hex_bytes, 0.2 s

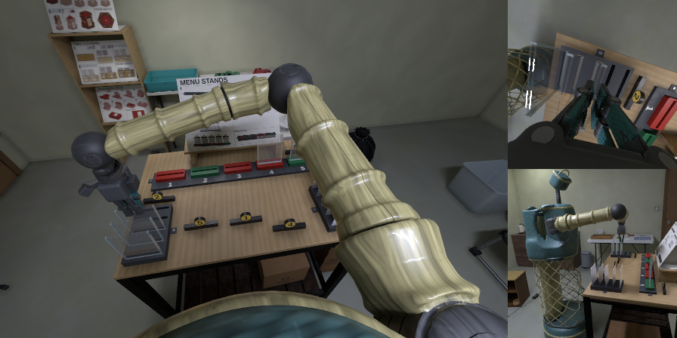R -369 543 385, 0 100 -1, -18 1 98, 7. Base. Head -19 44. Camera 672, 0 69 72, 100 0 0

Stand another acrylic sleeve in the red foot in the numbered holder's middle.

7FF80273C800800800FFF800800800800800
